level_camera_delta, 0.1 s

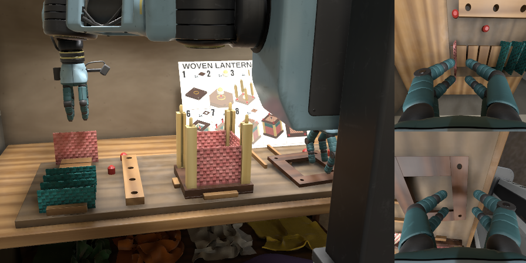R 317 346 908, 0 100 2, 33 2 -94, 46, tips 19 -31 131, 19 31 131, -19 31 131, -19 -31 131. L -313 253 1015, 2 100 -1, 22 -2 -98, 17, tips 18 17 131, 19 -17 131, -19 -17 131, -19 17 131. Base. Camera 414, 0 28 96, 100 0 0

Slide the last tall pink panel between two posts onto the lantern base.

R500500500t500499500i500500500m500500500r500500500 L483520508501500502499t500500500i500501500m500500500r500500500
